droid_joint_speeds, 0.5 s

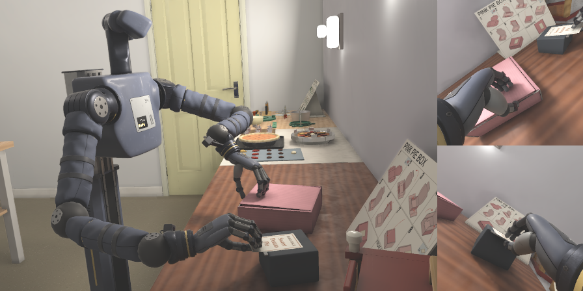R joints 7 34 8 78 -53 41 87, 609 -378 881, 74 40 -54, 48 25 84, 7, tips 15 37 125, 21 59 125, 4 59 125, -12 57 122, -28 57 110. L joints 69 21 -90 111 23 -74 95, 507 -62 884, 12 -26 -96, -98 10 -15, 36, tips 16 -23 124, 21 -78 126, 4 -70 123, -12 -78 121, -28 -80 109. Torso joints 675. Base. Camera 873 -1203 1298, -36 91 -21, 93 36 -7

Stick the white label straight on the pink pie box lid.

[0.01, 0.00, 0.00, -0.01, 0.00, 0.00, 0.00, 1.00, 0.000, 0.009, 0.000, 0.000, -0.005, 0.001, 0.000, -0.006, 0.001, 0.000, -0.005, -0.001, 0.000, -0.004, 0.000, 0.03, -0.03, 0.09, -0.20, 0.47, 0.07, -0.19, 0.53, 0.000, 0.015, 0.000, 0.000, 0.000, 0.000, -0.001, -0.017, 0.003, -0.002, 0.000, 0.002, 0.000, 0.000, 0.000, 0.001, 0.000, 0.000, 0.000]
